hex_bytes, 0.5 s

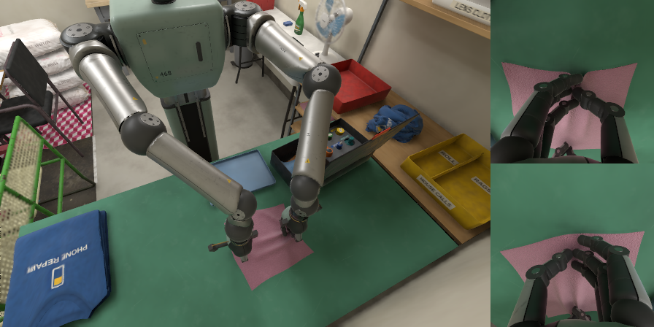R -16 795 213, -1 100 2, -36 -2 93, 0, tips 0 -8 146, 23 17 147, 0 7 147, -23 4 147. L 166 796 283, 0 100 2, 36 2 -93, 0, tips 0 9 141, 23 6 144, 0 -8 145, -23 7 144. Base. Camera 820, 0 81 59, 100 0 0

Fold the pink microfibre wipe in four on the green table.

800800800800800800D1B80072A80180084A8018008D18008008DC7FD800800800800800800660800A1A84780053482C8005D082C80052A82B800800800
